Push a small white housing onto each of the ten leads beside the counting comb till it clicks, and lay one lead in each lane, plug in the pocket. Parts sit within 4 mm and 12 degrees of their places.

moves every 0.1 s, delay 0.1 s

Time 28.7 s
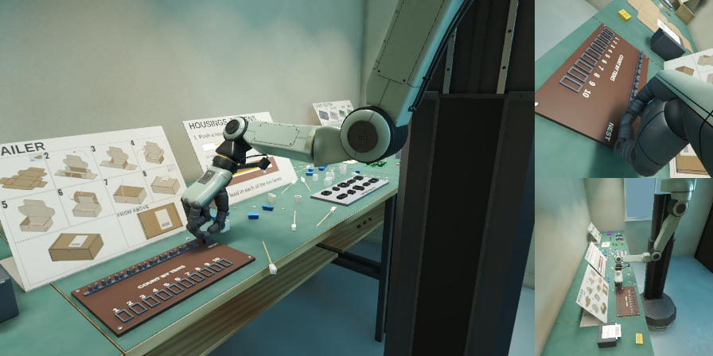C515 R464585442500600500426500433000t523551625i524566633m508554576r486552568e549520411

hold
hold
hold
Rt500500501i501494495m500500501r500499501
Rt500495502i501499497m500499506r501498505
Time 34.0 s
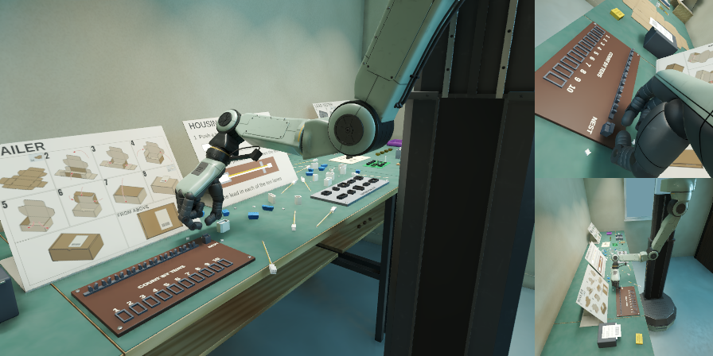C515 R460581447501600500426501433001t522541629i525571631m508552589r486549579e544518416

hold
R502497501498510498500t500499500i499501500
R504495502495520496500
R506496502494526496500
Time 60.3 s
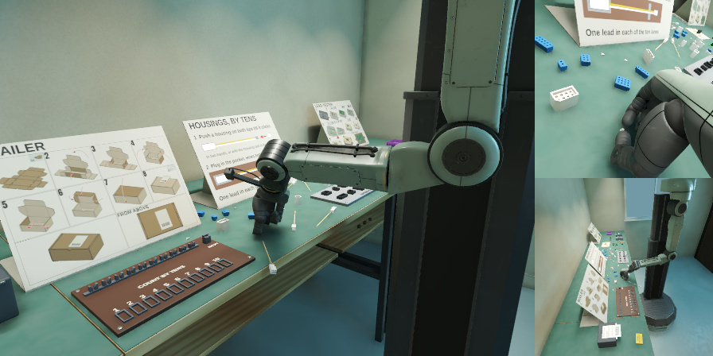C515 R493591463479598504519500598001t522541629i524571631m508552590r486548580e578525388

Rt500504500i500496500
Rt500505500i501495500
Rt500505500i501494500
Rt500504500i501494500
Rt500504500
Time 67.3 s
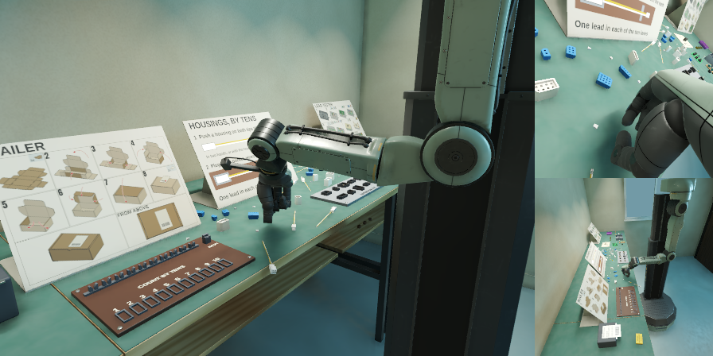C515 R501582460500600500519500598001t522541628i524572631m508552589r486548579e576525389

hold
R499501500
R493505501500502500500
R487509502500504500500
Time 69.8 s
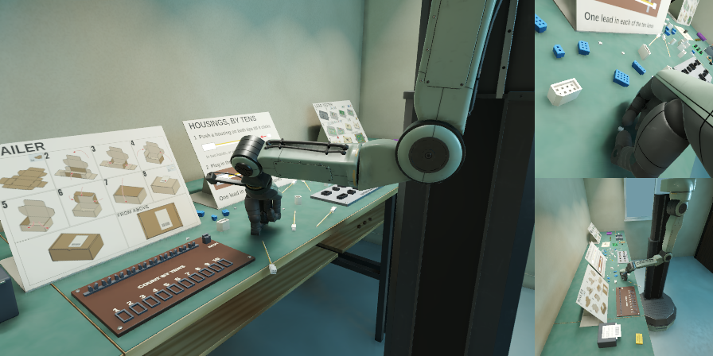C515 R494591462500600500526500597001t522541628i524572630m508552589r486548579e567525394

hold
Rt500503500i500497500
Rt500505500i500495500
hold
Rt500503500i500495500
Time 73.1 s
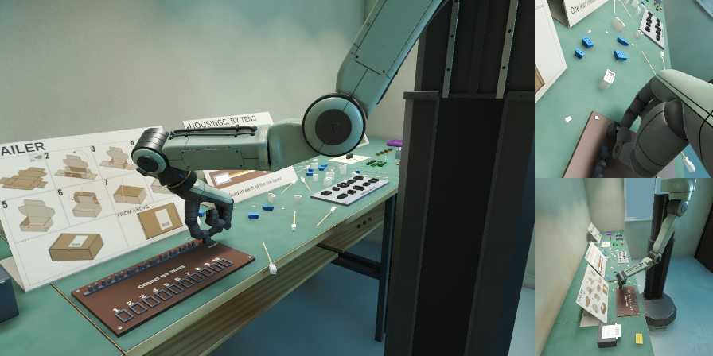C515 R465585441500600500574500567000t522547629i525565631m508554576r486552567e528514400

hold
hold
Rt500503498i500497498
Rt499500500i500499500
Rt500499500i500501500
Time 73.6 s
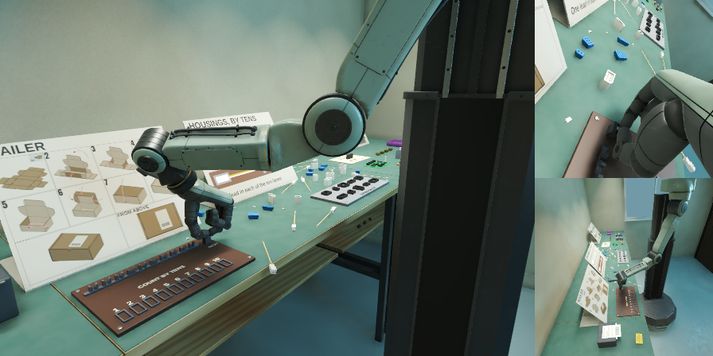C515 R465585441500600500574500567000t522547629i525565631m508554576r486552567e528514400

hold
Rt501498500i500503500m500500501r500499501
Rt500495500i499506500m500499506r500498505
Rt500493500i499507500m500498509r500497508
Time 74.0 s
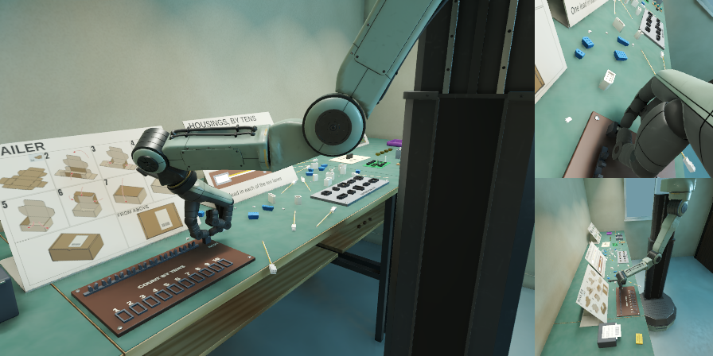C515 R465585441500600500574500567000t522545629i525567631m508554576r486551568e528514400

Rt500495500m500498509r500497508
Rm500498505r500499506
Rm500500503r500500504
Rm500501503
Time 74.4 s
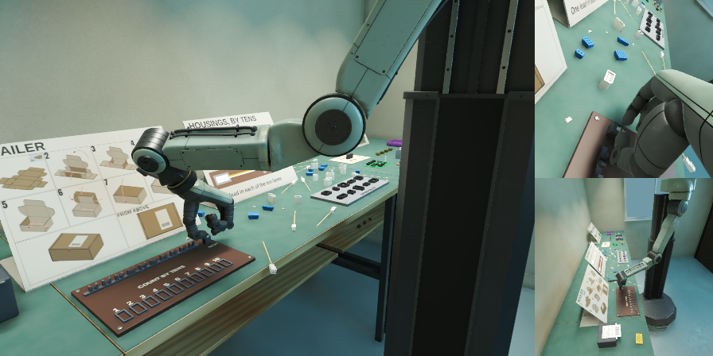C515 R465585441500600500574500567003t522539629i524573631m508551586r486548578e528514400

Rm500501502
R500498500m500501502
R500495500
R501492501500496500500
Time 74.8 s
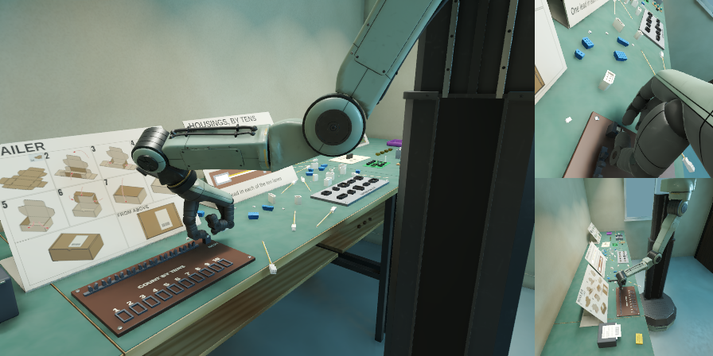C515 R465584441500600500574500567004t522539629i524573631m508552589r486549579e528514400

R504489502500489500500
R509490503500482500500
R512495504500475500500
R513500505501471500500
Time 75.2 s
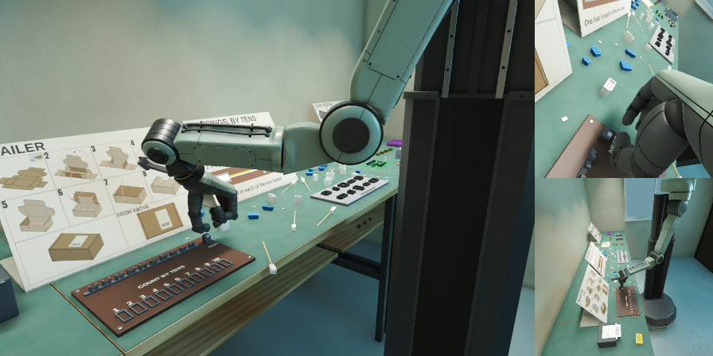C515 R467580442500600499559500581004t522539629i524573631m508553589r486549579e535517398

R513501506501470500500
R512501506501470500500
R512501506501470501500
R513502505500470501500
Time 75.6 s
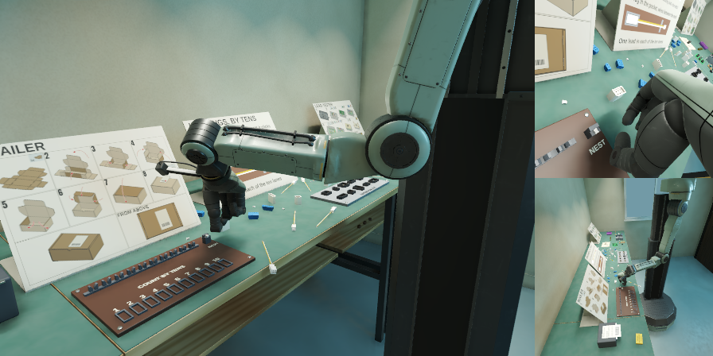C515 R473580444501600500517500599004t522539629i524573631m508553589r486549579e553523395

R513502505500470501500
R513502505501470501500
R512501505501471501500
R511501505500472501500
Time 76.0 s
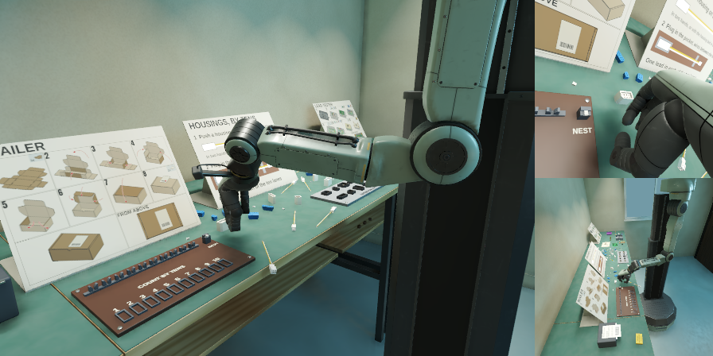C515 R478581446501600500471500596004t522539629i524573631m508553589r486549579e571525391

R511501505500474501500
R510502505500476501500
R509502505500478501500
R509501504500478501500
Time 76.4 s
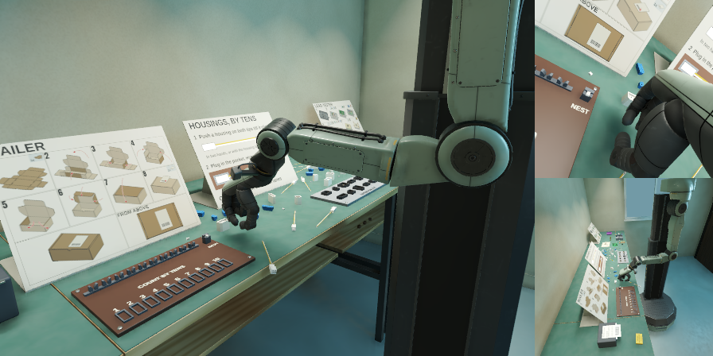C515 R483582449500600500436500577004t522539629i524573631m508553589r486549579e581525387

R509501504500479500500
R509501504501479500500
R509501504500479501500
R509501504500479501500
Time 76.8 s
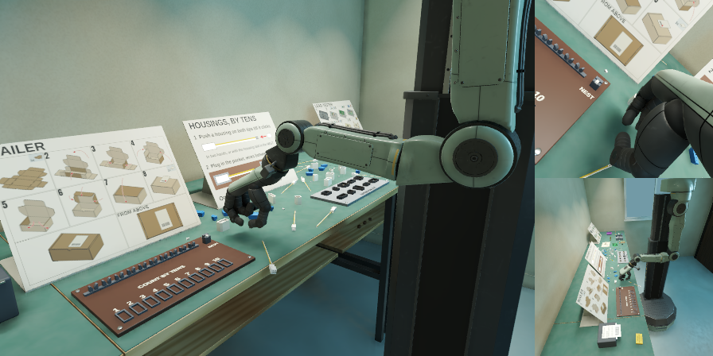C515 R486582450500600501417499555004t522539629i524573631m508553589r486549579e582524384

R509500505500478500500
R509501505500478500500
R510502505500476500500
R511502505500473499500
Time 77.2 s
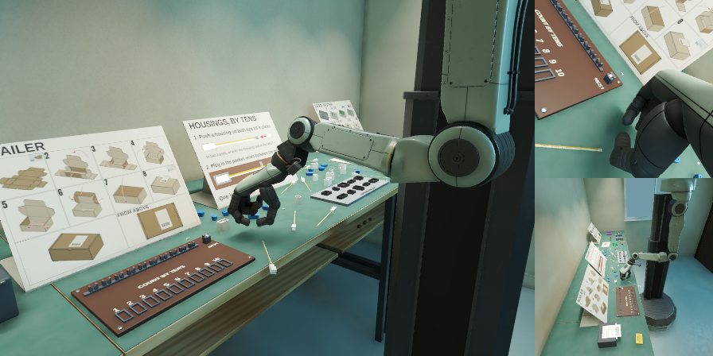C515 R491583452498600500402498520004t522539629i524573631m508553589r486549579e579525384

R510503505500474499500
R508506504499479500500
R506505503499486500500
R503502501
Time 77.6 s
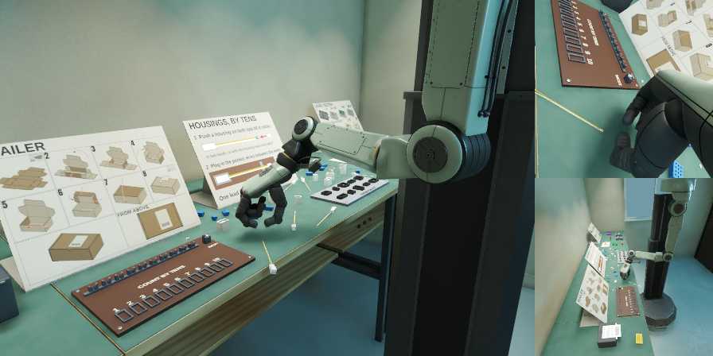C515 R495584454497600500401497485004t522539629i524573631m508553589r486549579e573525391

hold
hold
hold
Rt500503500i500496500
Rt500502499i500498499
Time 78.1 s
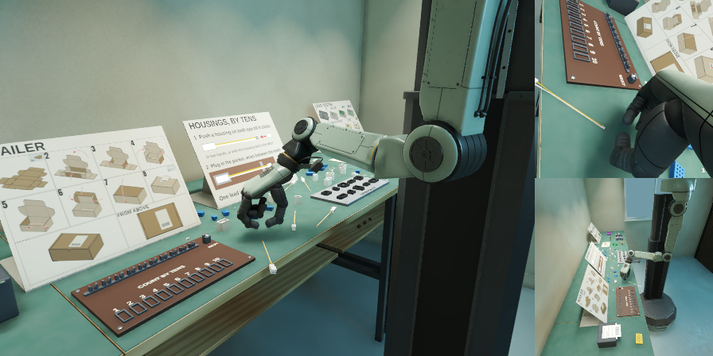C515 R496585454498600499402498482004t522539629i524573631m508553589r486549579e572525392

Rt500505498i501495497m500500498r500500498
R500500500t500502500i500499500m500500501r500500501
Rt500501500i500498500m499500500r500500501
Rt501504498i501494498m500500497r500500498
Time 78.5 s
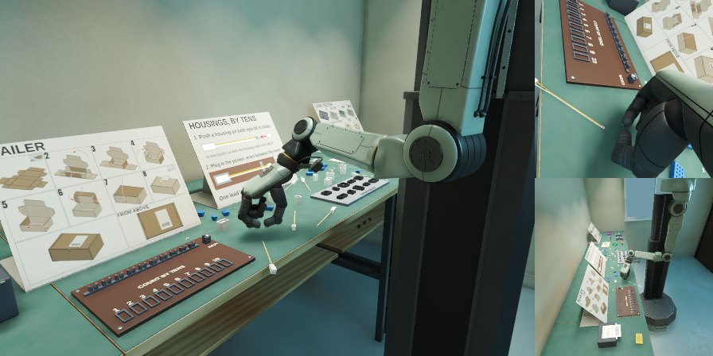C515 R496585454498600499402498483000t522543628i524569630m508552589r486549579e572525392

Rt500499500i500499500m500500501r500500501
Rt500499501i500502501m500500502r500500501
R500501497i499504502
R501504492
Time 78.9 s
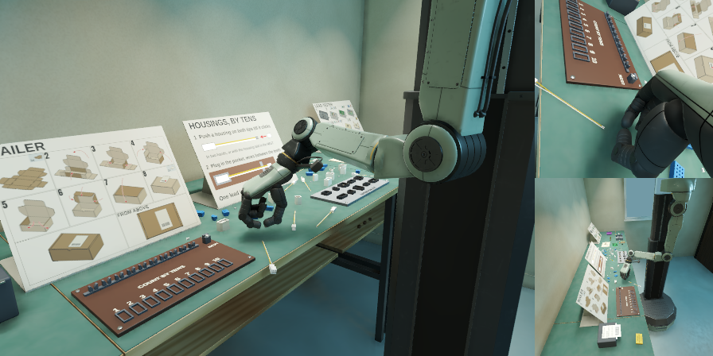C515 R495585454498600499402498483000t522543628i525568630m508552590r486549580e572525392

R501506488
R501507486
R502508487500499500500
R502508489
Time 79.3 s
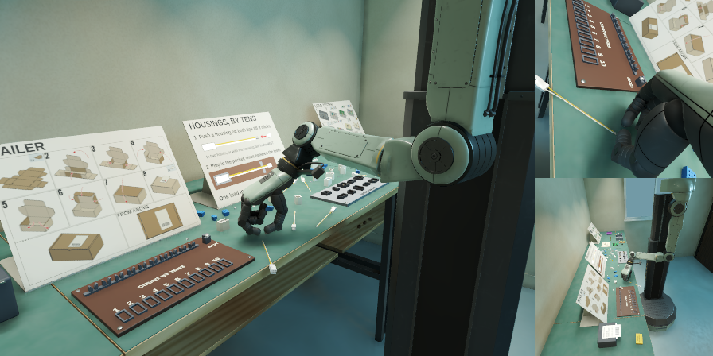C515 R496587448498600499402498482000t523543628i524570631m508552590r486549580e574525389

R501510491
R500512495500500499500
R500510499
hold
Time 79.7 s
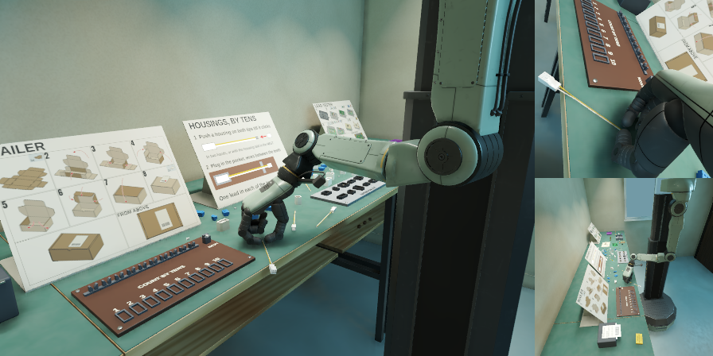C515 R496592445499600500402499482000t523543628i524569630m508552590r486549580e576525387

hold
Rt500502501i500500501
R501503500500500500500t499505501i500496501
hold
Rt500504500i500496501
Rt500503500i500496501
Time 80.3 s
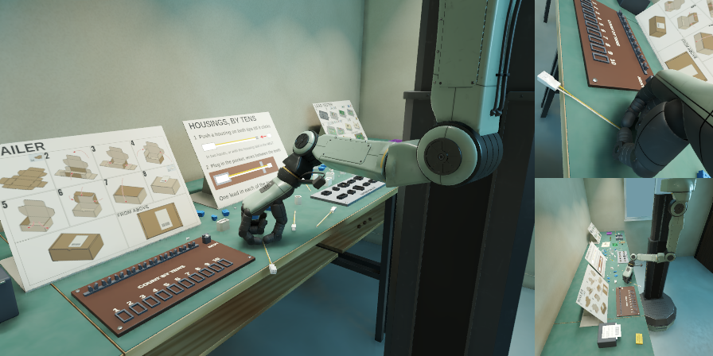C515 R496592445498600499402498482000t522547629i525566630m508552590r486549580e576525387

Rt501503498i501497499m500500499r500500499
Rt501507496i501493497m500499496r500500496
Rt502511493i502490494
Rt502511494m500500496r500500496
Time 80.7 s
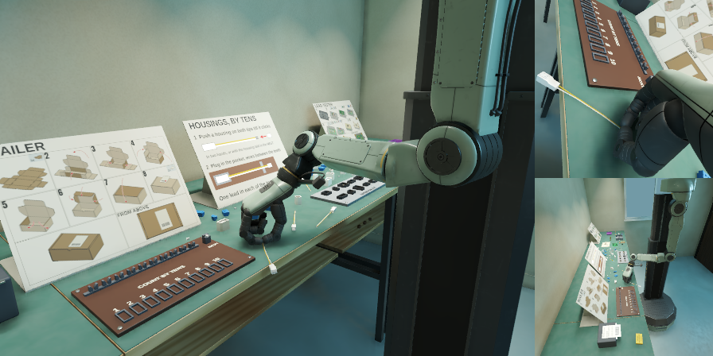C515 R496592445498600499402498482000t522549628i525564630m508552588r486549578e576525387

Ri502490495m500500496r500500497
Rm500500496r500500497
Rm500500496r500501497
hold
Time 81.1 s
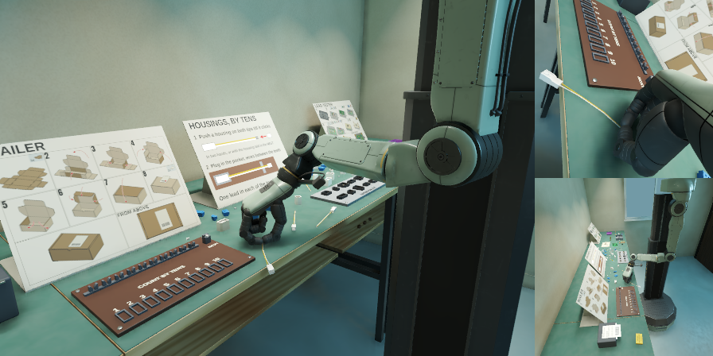C515 R496592445498600499402498482000t522550628i525564630m508552583r486549574e576525387

Rm500500496r500501497
hold
R501500499m500501497r500501497
R501489499
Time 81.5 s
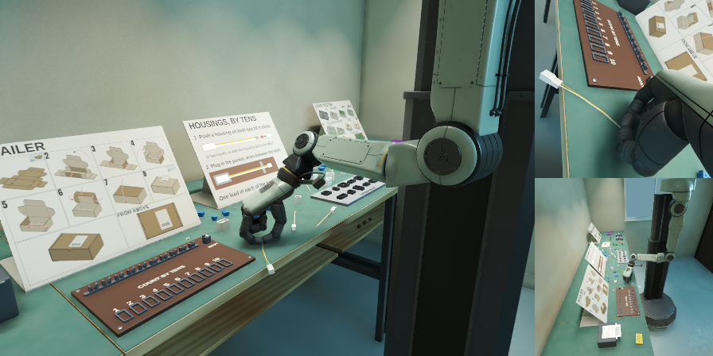C515 R496592445498600499402498482000t522550628i525564630m508552578r486550570e576525387

R500477498500499500500
R499473490500492501500m500501499r500501499
R495477481500484502500
R480485482499477503500
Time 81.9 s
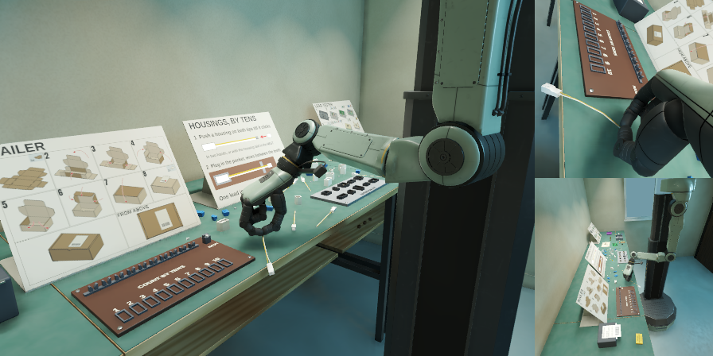C515 R496584443498600500403498477000t523550628i525564630m508553576r486551568e576525386

R465492489498473503500
R456496497497473503500
R452497502497475503500
R454496507497480502500
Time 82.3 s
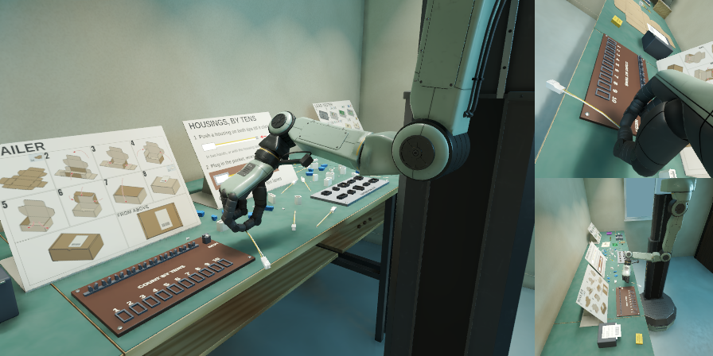C515 R482579438494600497418493443000t523550628i525564630m508554576r486552567e566525399

R459496511498485502500
R467497511499489502500
R477498509499493501500
R488499505
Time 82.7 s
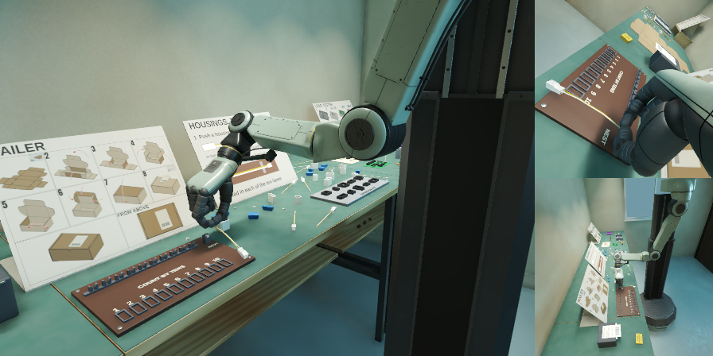C515 R464578442493599493435490424000t523550628i525564630m508554576r486552567e547519415

R496499501500499501500
hold
hold
R504505497497498501500
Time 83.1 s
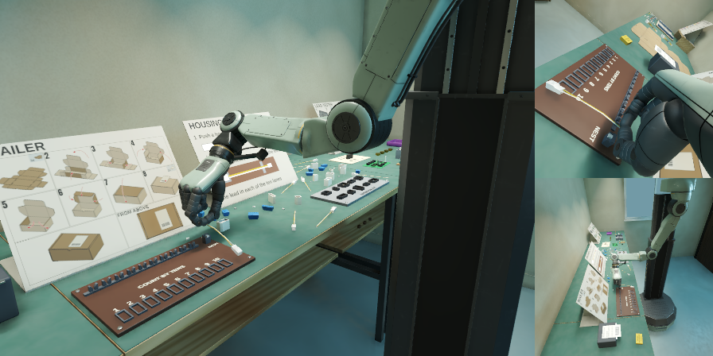C515 R461578444493599492438489422000t523550628i525564630m508554576r486552567e544517418

R508510494495495503500
R511513492494494503500
R511514492493494503500
R507513495495495502500
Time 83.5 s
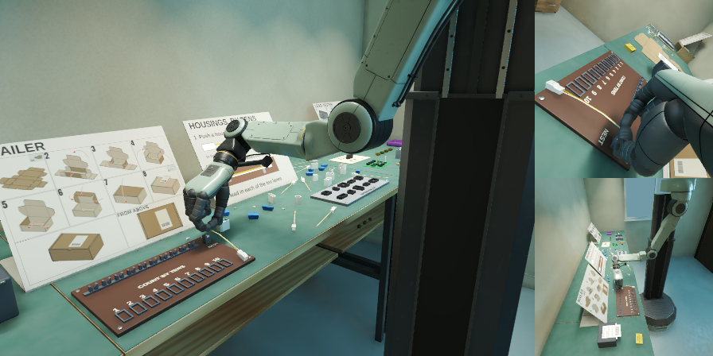C515 R464582441490598485443482420000t523550628i525564630m508554576r486552567e544517418

R503510498497498501500
R499505501
R498501502500500500500
R498500502
